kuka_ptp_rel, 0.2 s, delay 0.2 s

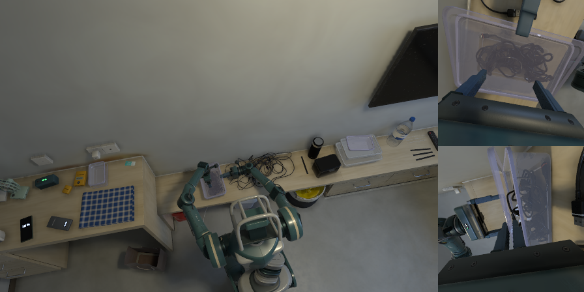R joints 47 10 -46 38 127 -65 -13, 577 20 93, 8 99 -14, -1 -14 -99, 9. L joints 94 14 -122 58 -65 65 122, 583 115 106, -1 -7 -100, -100 7 1, 100. Torso joints 117. Base. Camera -271 180 1998, 50 -10 -86, -31 -95 -7

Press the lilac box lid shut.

R: GRIP(0.0)
L: PTP_REL {A1 -0.36, A2 0.00, A3 -0.06, A4 -0.20, A5 -0.11, A6 -0.25, A7 -0.15}
